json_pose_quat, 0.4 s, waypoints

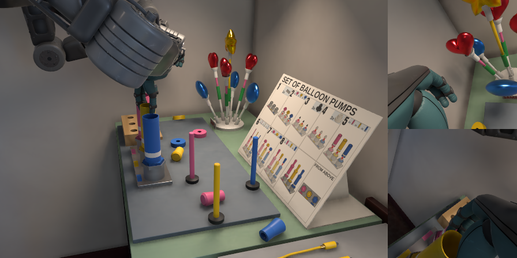R 329 29 962, -1 0 -100, -32 95 0, 37, tips 15 20 124, 24 72 125, 6 73 125, -10 42 57. L 477 350 1014, 0 -1 -100, -81 -58 1, 56, tips 15 -11 125, 23 -82 126, 6 -83 125, -10 -40 66. Base. Camera 209 -912 1285, 25 89 -38, 96 -27 -1
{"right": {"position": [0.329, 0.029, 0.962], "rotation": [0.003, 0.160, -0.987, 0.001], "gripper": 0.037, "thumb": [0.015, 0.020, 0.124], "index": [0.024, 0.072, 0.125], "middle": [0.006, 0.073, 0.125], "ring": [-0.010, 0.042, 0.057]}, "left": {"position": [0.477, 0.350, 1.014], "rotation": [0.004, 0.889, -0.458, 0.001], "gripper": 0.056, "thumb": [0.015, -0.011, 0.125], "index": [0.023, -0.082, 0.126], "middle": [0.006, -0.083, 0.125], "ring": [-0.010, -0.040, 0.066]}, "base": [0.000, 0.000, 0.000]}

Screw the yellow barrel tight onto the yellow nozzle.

{"right": {"rotation": [0.001, -0.245, -0.969, -0.010], "gripper": 0.022, "thumb": [0.017, 0.040, 0.119], "index": [0.023, 0.062, 0.123], "middle": [0.006, 0.063, 0.122], "ring": [-0.010, 0.043, 0.056]}, "left": {"position": [0.477, 0.351, 1.014], "rotation": [0.003, 0.889, -0.458, 0.001], "gripper": 0.057, "index": [0.023, -0.082, 0.125], "ring": [-0.010, -0.040, 0.065]}}
